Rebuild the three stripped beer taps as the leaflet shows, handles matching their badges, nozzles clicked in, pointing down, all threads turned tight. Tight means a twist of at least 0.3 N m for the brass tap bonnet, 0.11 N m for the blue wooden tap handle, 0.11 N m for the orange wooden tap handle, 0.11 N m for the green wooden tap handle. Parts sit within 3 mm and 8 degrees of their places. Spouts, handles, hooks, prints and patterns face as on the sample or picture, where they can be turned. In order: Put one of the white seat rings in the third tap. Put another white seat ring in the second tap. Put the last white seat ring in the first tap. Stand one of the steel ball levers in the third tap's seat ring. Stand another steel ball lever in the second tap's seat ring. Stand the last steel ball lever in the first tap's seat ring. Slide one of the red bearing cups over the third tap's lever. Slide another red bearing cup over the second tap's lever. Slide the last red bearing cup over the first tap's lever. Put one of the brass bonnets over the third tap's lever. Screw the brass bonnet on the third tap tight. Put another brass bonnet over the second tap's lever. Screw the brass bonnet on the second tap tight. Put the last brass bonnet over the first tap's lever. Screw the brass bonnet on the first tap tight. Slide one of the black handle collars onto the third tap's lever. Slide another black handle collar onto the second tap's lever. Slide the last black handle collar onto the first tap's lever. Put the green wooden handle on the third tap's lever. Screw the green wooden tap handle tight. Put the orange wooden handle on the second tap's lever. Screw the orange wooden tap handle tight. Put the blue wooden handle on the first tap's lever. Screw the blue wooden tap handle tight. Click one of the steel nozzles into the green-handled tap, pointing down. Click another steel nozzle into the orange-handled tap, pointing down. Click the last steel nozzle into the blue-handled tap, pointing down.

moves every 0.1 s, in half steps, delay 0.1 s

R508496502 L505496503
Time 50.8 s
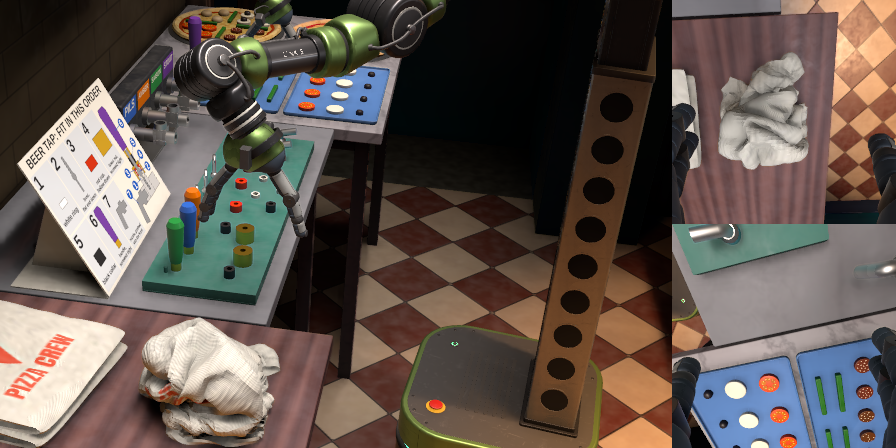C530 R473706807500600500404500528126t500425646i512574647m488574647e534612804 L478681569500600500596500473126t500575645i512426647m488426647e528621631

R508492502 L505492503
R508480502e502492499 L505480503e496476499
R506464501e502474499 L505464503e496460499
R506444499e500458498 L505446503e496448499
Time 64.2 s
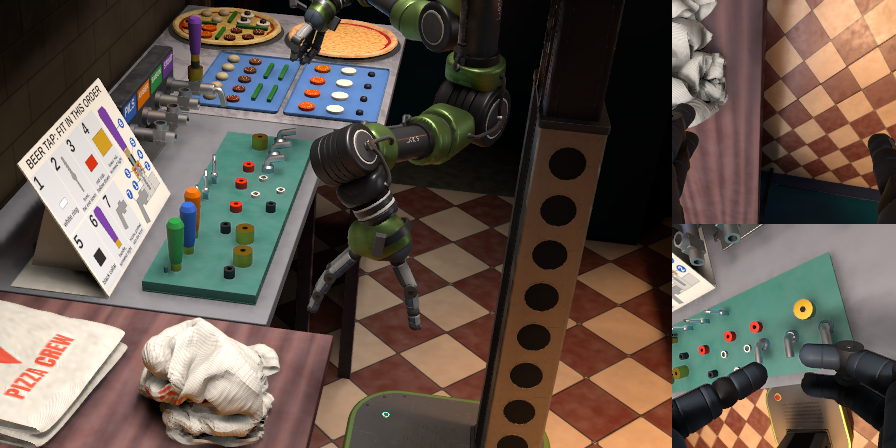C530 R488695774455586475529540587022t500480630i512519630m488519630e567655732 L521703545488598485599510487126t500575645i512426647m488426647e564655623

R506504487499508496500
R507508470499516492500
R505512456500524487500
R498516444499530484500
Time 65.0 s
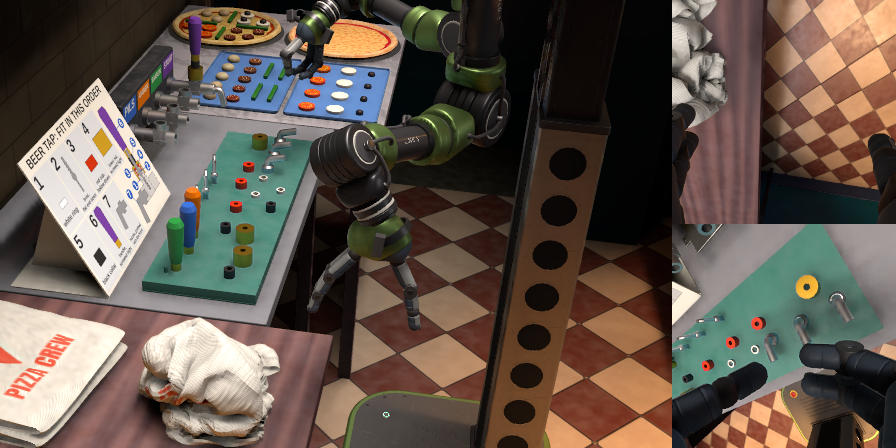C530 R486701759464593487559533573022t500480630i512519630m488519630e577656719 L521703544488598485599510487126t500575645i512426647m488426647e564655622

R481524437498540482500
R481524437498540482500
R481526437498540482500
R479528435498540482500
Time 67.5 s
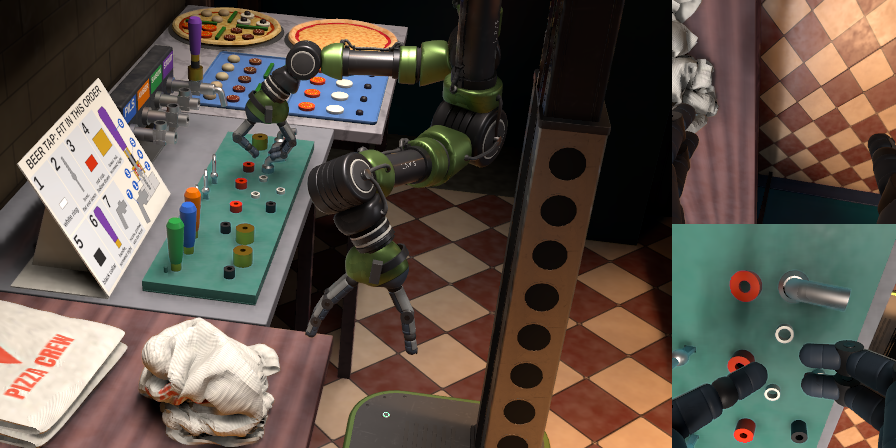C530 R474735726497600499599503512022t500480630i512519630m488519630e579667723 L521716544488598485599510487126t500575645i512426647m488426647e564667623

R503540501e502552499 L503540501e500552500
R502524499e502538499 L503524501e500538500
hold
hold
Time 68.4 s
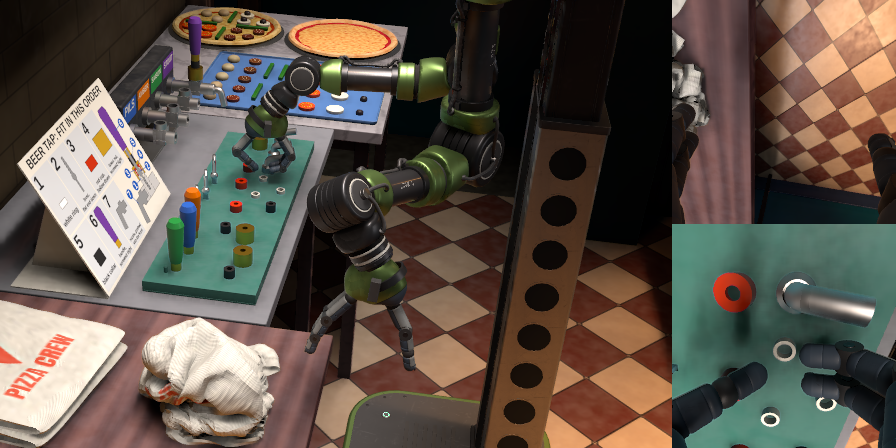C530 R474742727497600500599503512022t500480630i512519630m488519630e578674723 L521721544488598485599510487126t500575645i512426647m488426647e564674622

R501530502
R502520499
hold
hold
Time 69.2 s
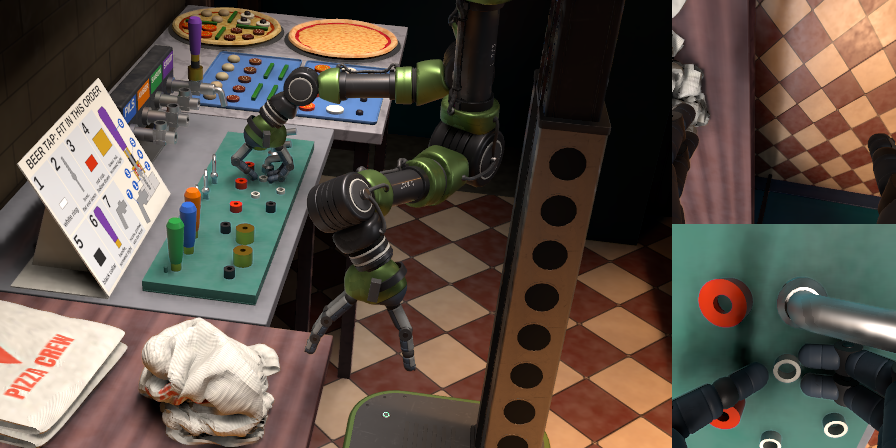C530 R473747727496600500599504511016t500483629i512516630m488516630e577674723 L521721544488598485599510487126t500575645i512426647m488426647e564674622

Rt500504500i500495500m500495500
Rt500504501i500496501m500496501
Ri500495501m500496501
Rt500499500i500499500m500500499
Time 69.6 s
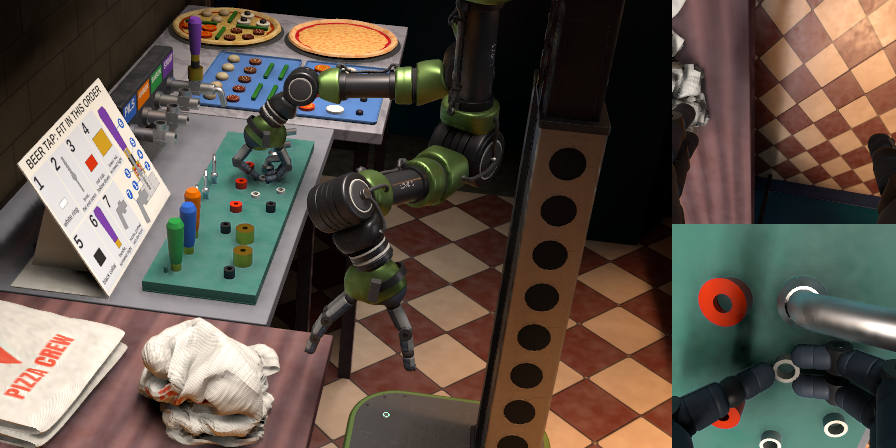C530 R473747727496600500599504511010t500485630i512513631m488512631e577674723 L521721544488598485599510487126t500575645i512426647m488426647e564674622

Rt500500499m500500499
R503500501
R503486501500502500500
R503464501
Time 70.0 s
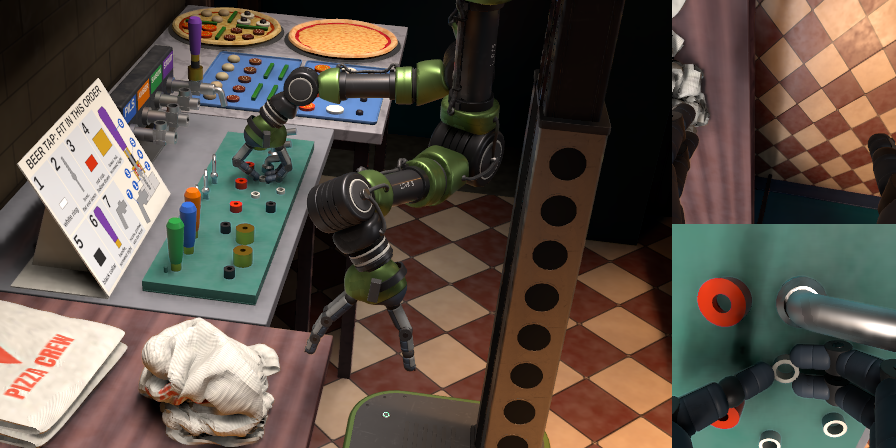C530 R473747727497600500599503511011t500485629i512513631m488512630e577674723 L521722544488598485599510487126t500575645i512426647m488426647e564674622

R501440502500500500500
R493426511500496500500
R477422526500490500500
R455426548500482500500
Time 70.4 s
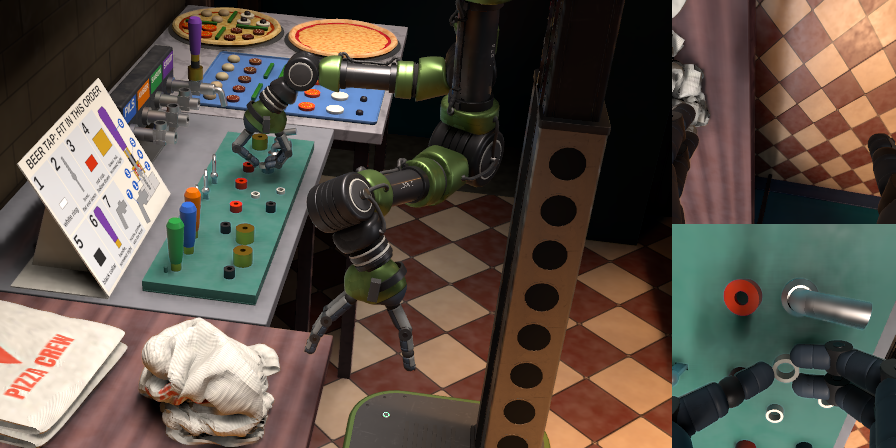C530 R472736729496600500599504513011t500485629i512513631m488512630e577674723 L521721544488598485599510487126t500575645i512426647m488426647e564674622

R434432570500474500500
R421438587500468500500
R415446595500464500500
R414452598500464500500
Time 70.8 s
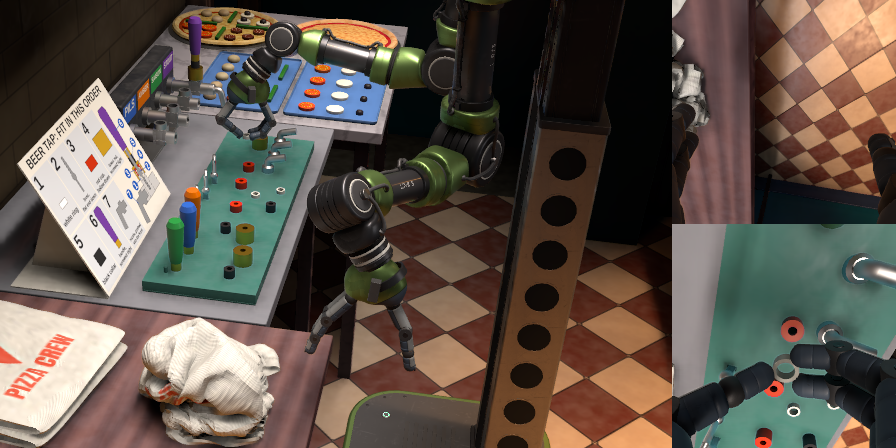C530 R460725742497600499595503530011t500485629i512513631m488512630e562674726 L521721544488598485599510487126t500575645i512426647m488426647e564674622

R414458598500464500500
R412462598500464500500
R410464599500462500500
R410468597501462502500
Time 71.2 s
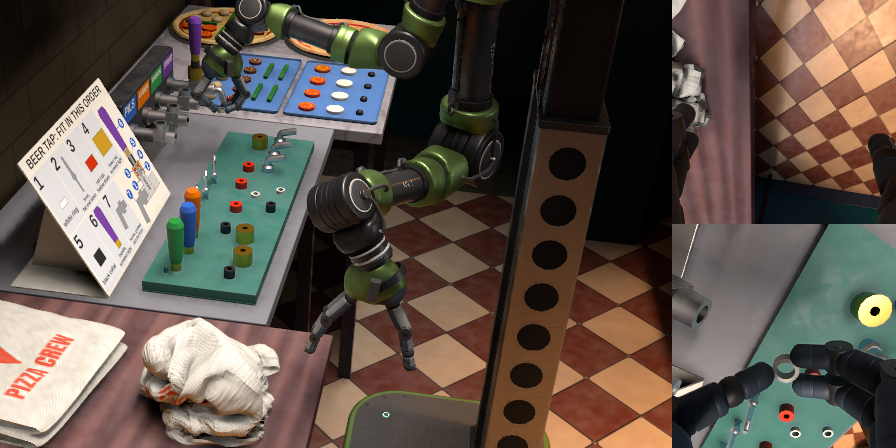C530 R444718759497600498586503550011t500485629i512513631m488512630e541668736 L521721545488598485599510487126t500575645i512426647m488426647e564674623

R412472596501464502500
R420478589501466502500
R431482577500470500500
R448490559500478500500
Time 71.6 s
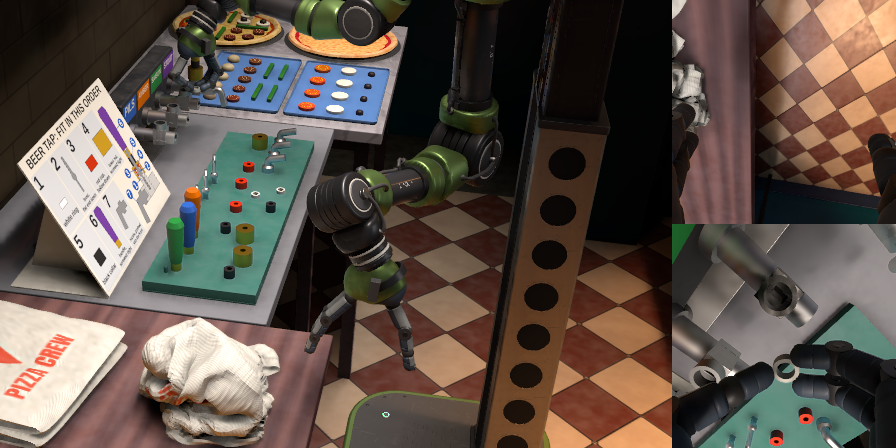C530 R429715775497600498574504567011t500485629i512513631m488512630e521655749 L521721545488598485599510487126t500575645i512426647m488426647e564674623

R466496538500484500500
R482502523
R493500511
hold
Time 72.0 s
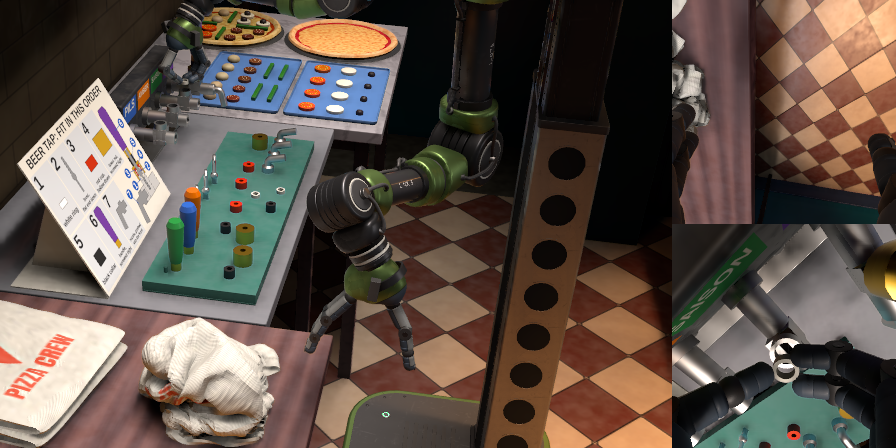C530 R424714781498600497569503572011t500485629i512513631m488512630e513646755 L521721545488598485599510487126t500575645i512426647m488426647e564674623

hold
hold
R505506496501500504500
R507514496
R507518496501500504500
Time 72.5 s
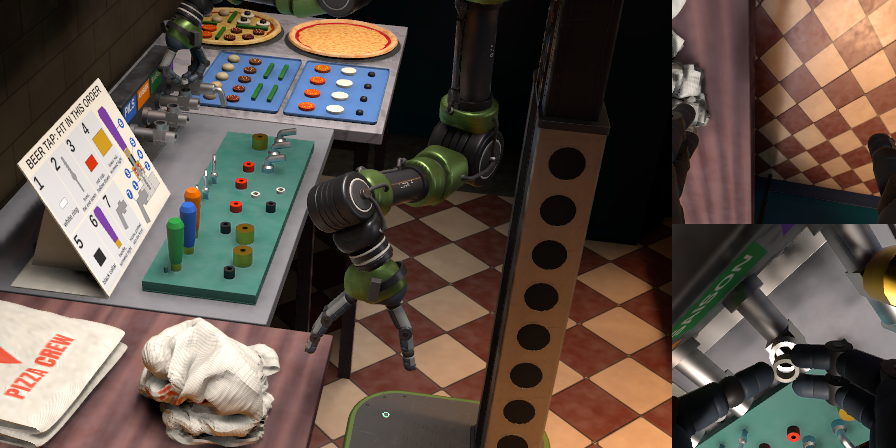C530 R424715780497600498569504572011t500485629i512513631m488512630e514647754 L521721545488598485599510487126t500575645i512426647m488426647e564674623

R504516499
R502514499
R502510499
hold
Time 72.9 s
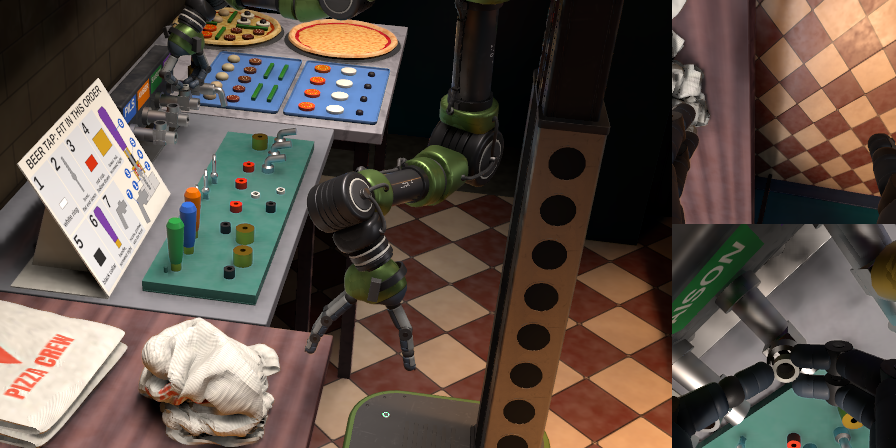C530 R425718780496600498569504572011t500485629i512513631m488512630e514647754 L521721545488598485599510487126t500575645i512426647m488426647e564674623

hold
hold
R502498499
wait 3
R500498500
hold
hold
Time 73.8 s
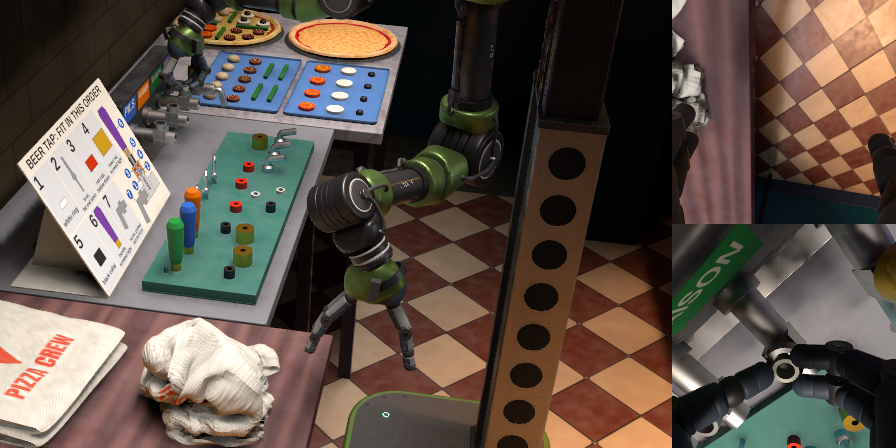C530 R425718780496600498569504572011t500485629i512513631m488512630e514647754 L521721545488598485599510487126t500575645i512426647m488426647e564674623

hold
R501500497
hold
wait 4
R502498499t500499500i500501500m500501500
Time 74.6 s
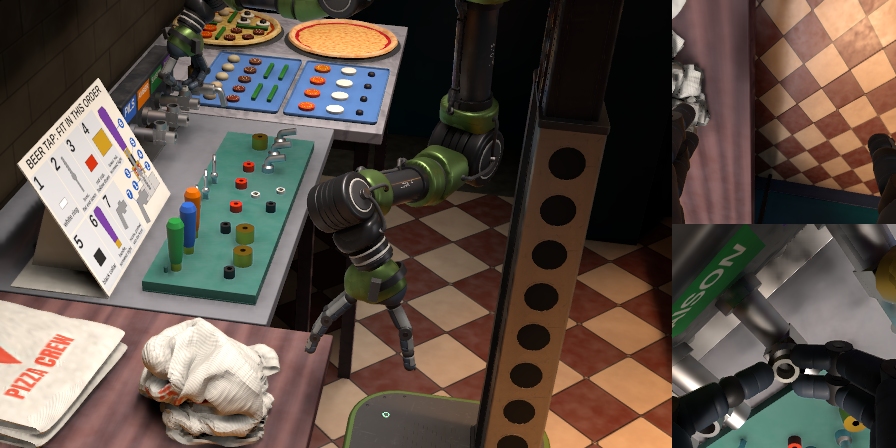C530 R424719780496600498569504572011t500485629i512513631m488513630e514647754 L521721545488598485599510487126t500575645i512426647m488426647e564674623

Rt500497500i500502500m500502500
Rt500496500i500504500m500504500
Rt500496500i500505500m500505500
Rt500498500
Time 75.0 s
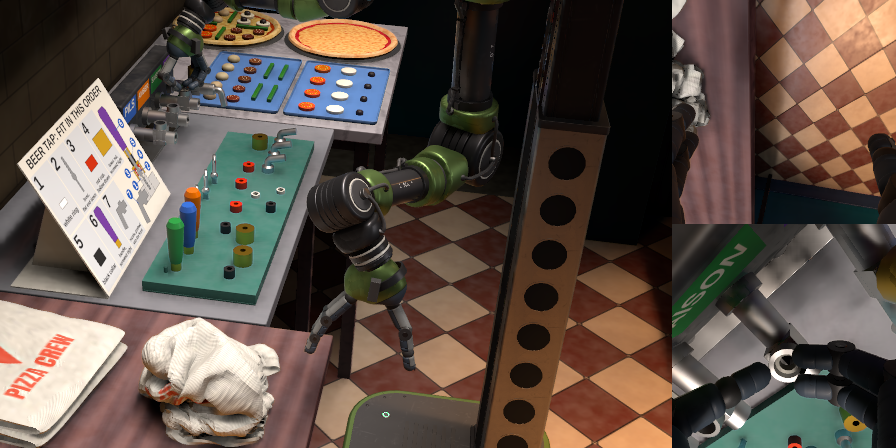C530 R424719780496600498569504572017t500481629i512516630m488516630e514647754 L521721545488598485599510487126t500575645i512426647m488426647e564674623

hold
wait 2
R504496499
R513492494
R524488484500498500500i500502500m500501500
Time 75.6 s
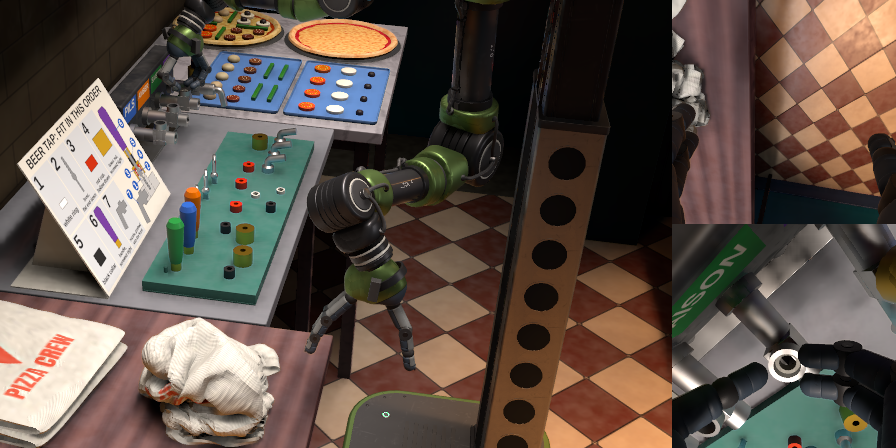C530 R424718780496600498569504572021t500480629i512518630m488518630e515648754 L521721545488598485599510487126t500575645i512426647m488426647e564674623

R544488460500494500500i500501500
R561492436500490500500
R572502411500488500500t500499500
R576510397500486500500
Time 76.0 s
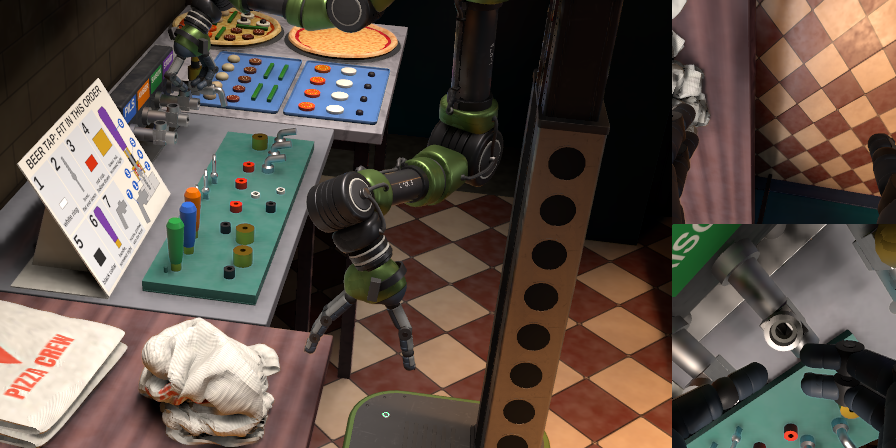C530 R432717773496600498566504575021t500480629i512519631m488519630e525658747 L521721545488598485599510487126t500575645i512426647m488426647e564674623

R575520389499484498500
R575524387499484498500
R572530386499484498500
R570532387499484498500
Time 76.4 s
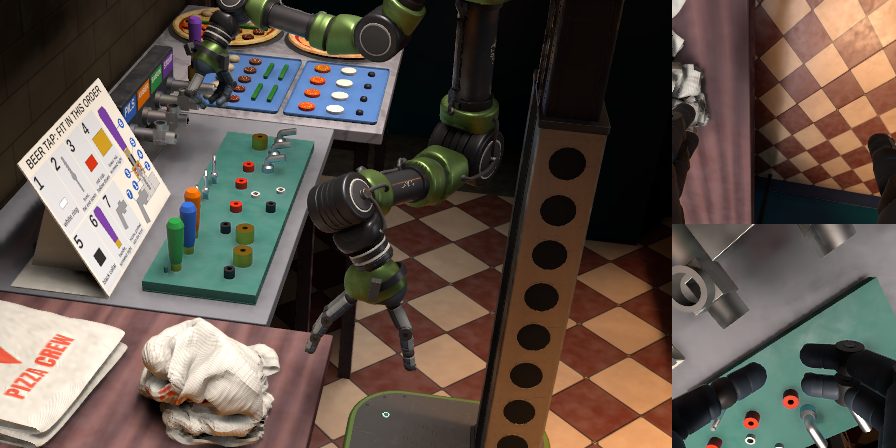C530 R444720754496600498559504580022t500479629i512519631m488519630e539667736 L521721545488598485599510487126t500575645i512426647m488426647e564674623

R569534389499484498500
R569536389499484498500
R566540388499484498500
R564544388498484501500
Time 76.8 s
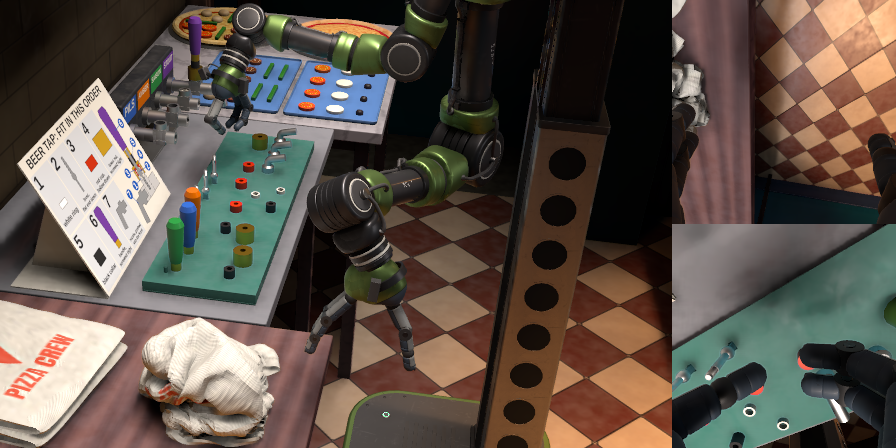C530 R456726735497600498551503586022t500479629i512519631m488519630e552672728 L521721545488598485599510487126t500575645i512426647m488426647e564674623

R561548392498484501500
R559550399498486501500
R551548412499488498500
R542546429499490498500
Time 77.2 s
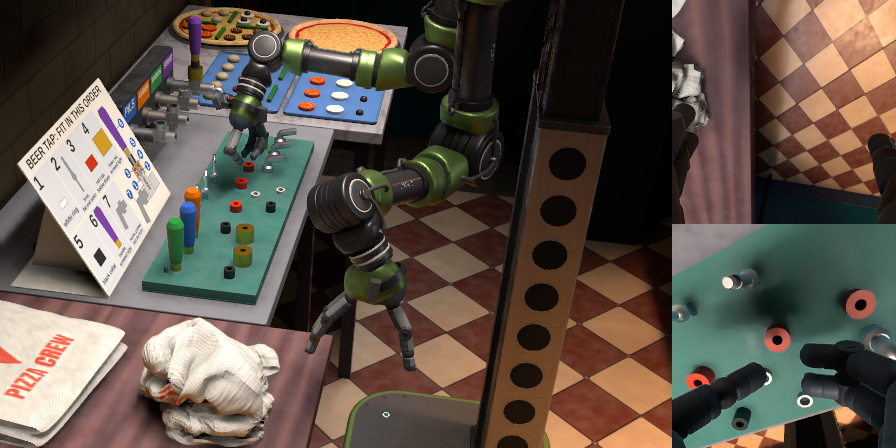C530 R466735716498600498543503590022t500479629i512519631m488519630e562674724 L521721544488598485599510487126t500575645i512426647m488426647e564674623

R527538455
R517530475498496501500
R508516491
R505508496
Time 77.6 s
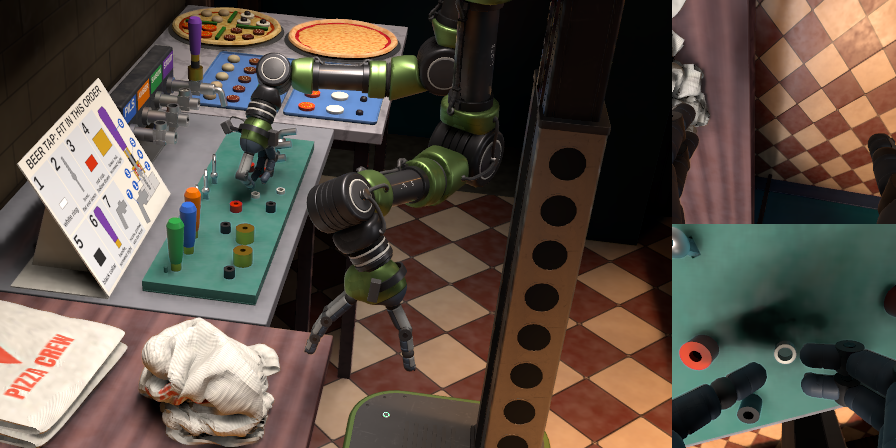C530 R471741708499600497540503592022t500479629i512519631m488519630e564674723 L521722544488598485599510487126t500575645i512426647m488426647e564674622

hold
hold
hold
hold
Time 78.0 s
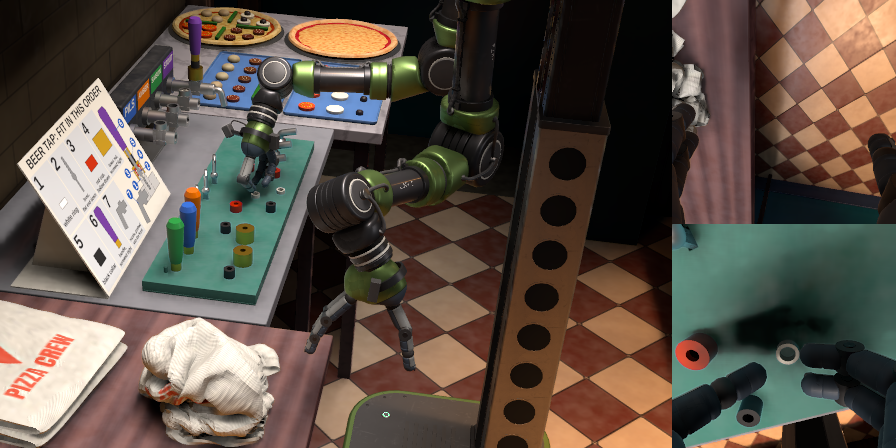C530 R471742708498600497540503592022t500479629i512519631m488519630e565674723 L521721544488598485599510487126t500575645i512426647m488426647e564674623

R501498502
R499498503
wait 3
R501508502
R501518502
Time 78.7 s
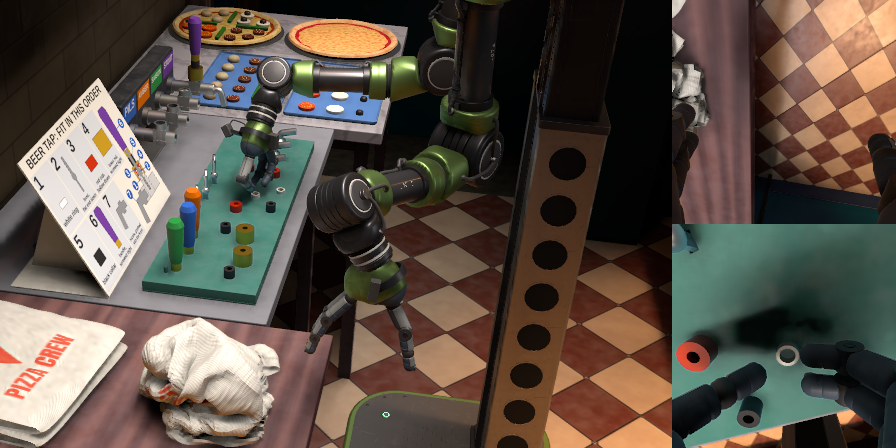C530 R471742708498600497540503592022t500479629i512519631m488519630e564674723 L521721544488598485599510487126t500575645i512426647m488426647e564674623

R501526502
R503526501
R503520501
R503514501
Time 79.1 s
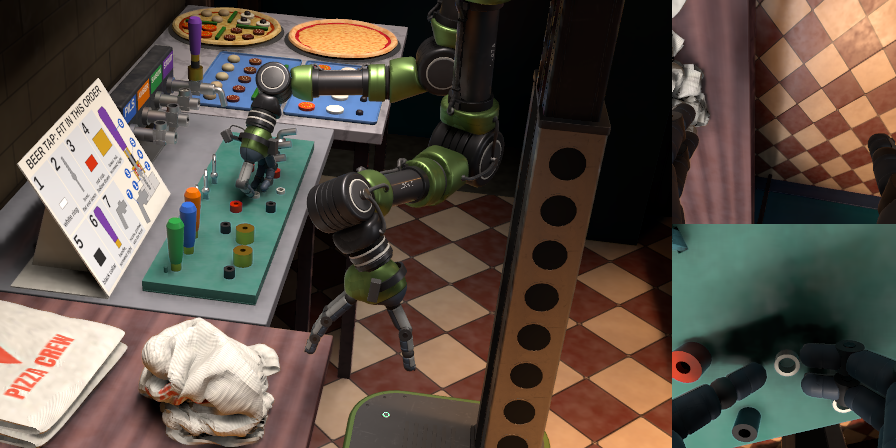C530 R471746708498600497540503592022t500479629i512519631m488519630e563674723 L521721544488598485599510487126t500575645i512426647m488426647e564674623

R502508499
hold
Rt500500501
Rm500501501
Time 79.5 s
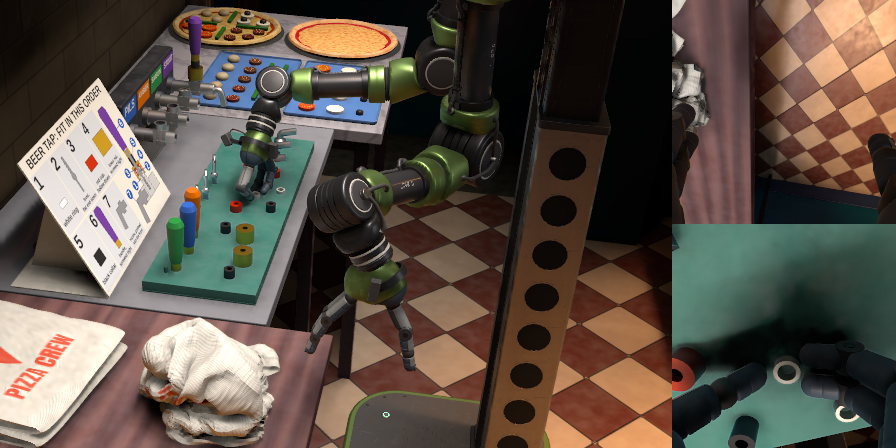C530 R470747708498600497540503592022t500480629i512519630m488519630e563674723 L521721544488598485599510487126t500575645i512426647m488426647e564674622

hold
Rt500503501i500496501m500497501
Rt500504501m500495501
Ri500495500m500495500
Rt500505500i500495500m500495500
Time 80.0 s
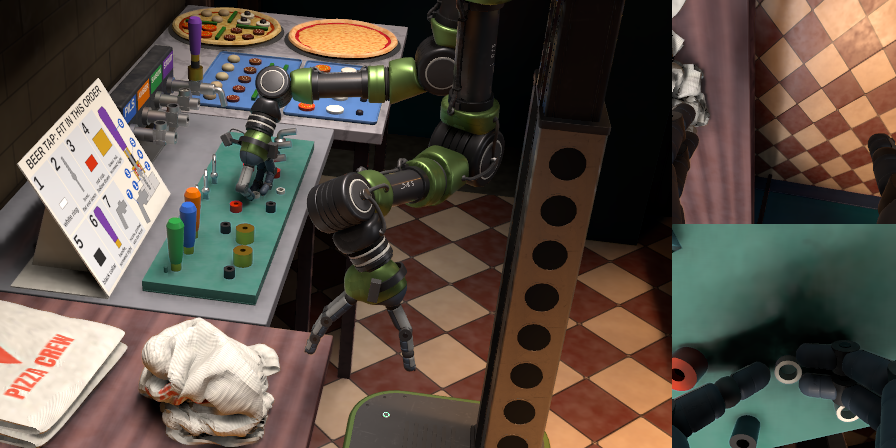C530 R470747708498600497540504592015t500483629i512515631m488515631e563674723 L521722544488598485599510487126t500575645i512426647m488426647e564674622

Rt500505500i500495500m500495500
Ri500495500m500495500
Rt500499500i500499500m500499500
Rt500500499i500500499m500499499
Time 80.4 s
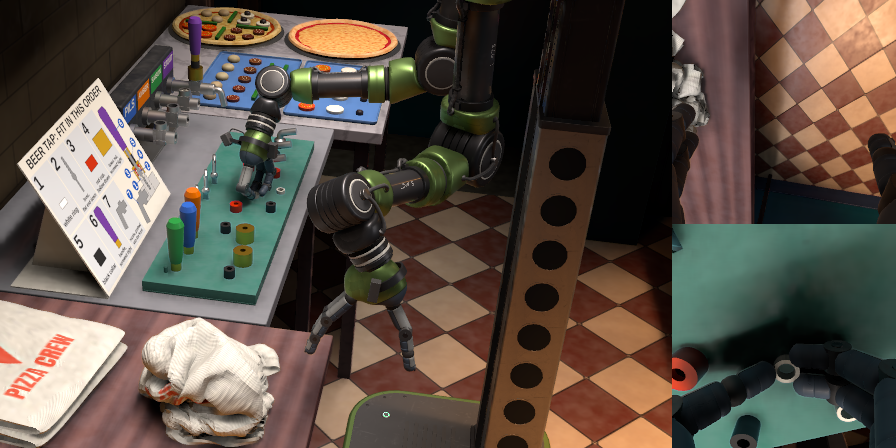C530 R470747708498600497540504592010t500485629i512512631m488513631e563674723 L521721544488598485599510487126t500575645i512426647m488426647e564674622

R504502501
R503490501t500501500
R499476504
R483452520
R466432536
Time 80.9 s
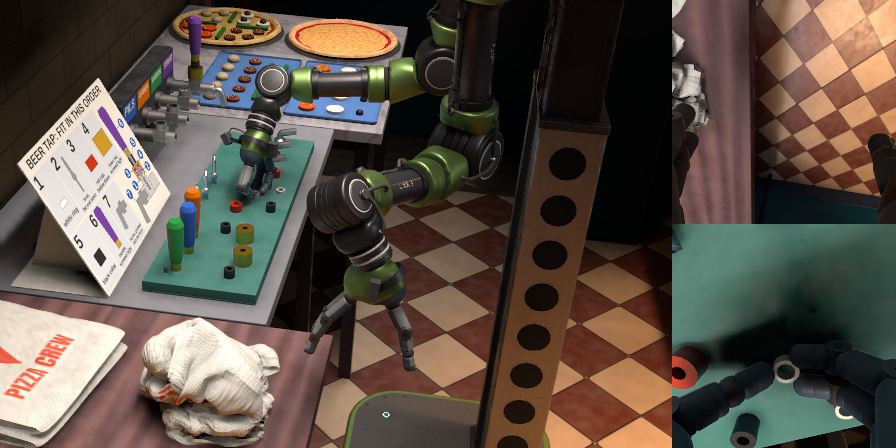C530 R470745708498600497540503592011t500485629i512513630m488513631e563674724 L521721544488598485599510487126t500575645i512426647m488426647e564674622

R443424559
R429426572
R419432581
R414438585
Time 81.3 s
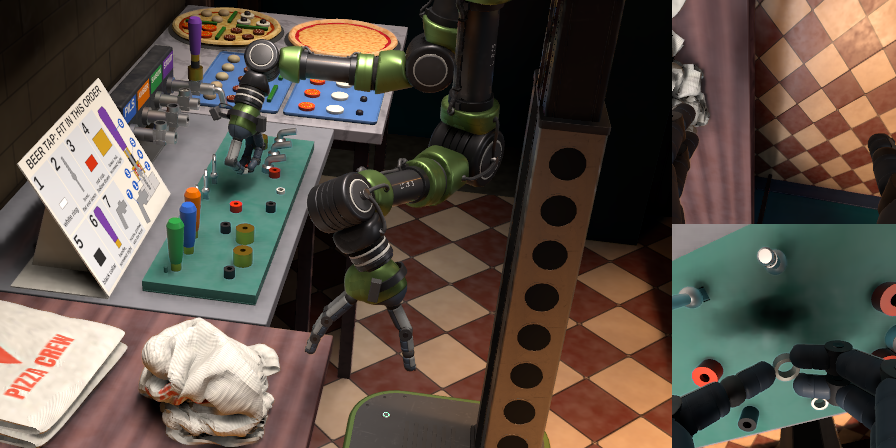C530 R460733718498600497540504592010t500486629i512513630m488513631e552672726 L521721544488598485599510487126t500575645i512426647m488426647e564674622

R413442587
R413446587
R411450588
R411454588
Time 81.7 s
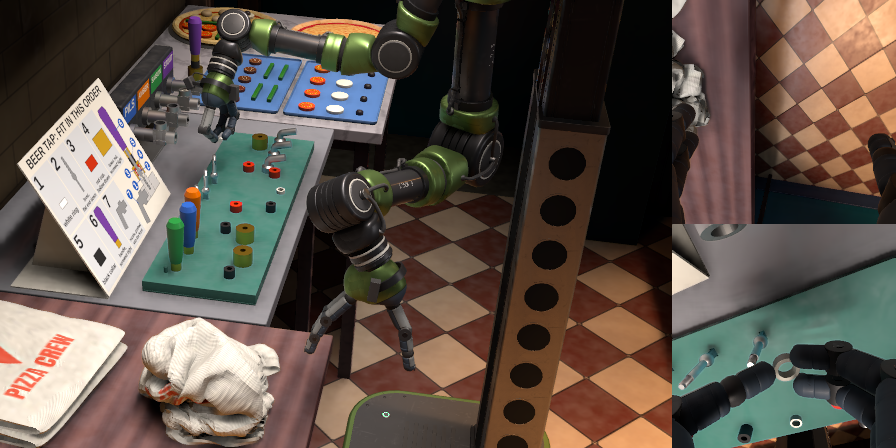C530 R445723733498600497540504592010t500486629i512513630m488513631e535666732 L521721544488598485599510487126t500575645i512426647m488426647e564674623

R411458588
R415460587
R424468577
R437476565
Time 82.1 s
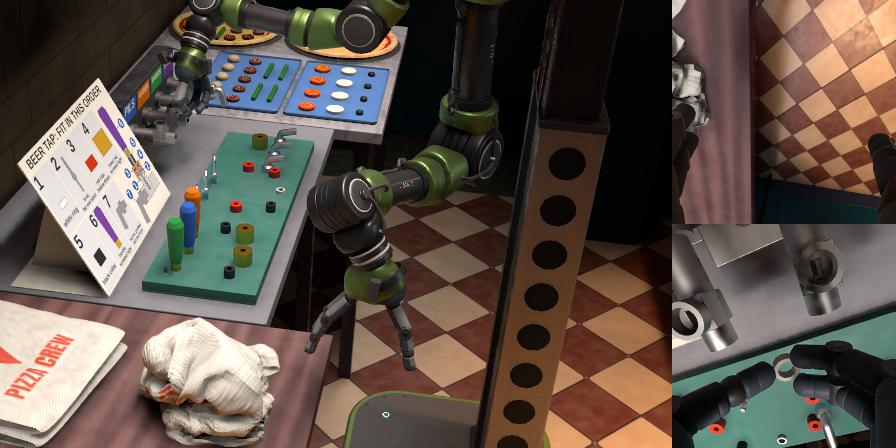C530 R429716748499600497540504592010t500486629i512513630m488513631e518654741 L521721545488598485599510487126t500575645i512426647m488426647e564674623

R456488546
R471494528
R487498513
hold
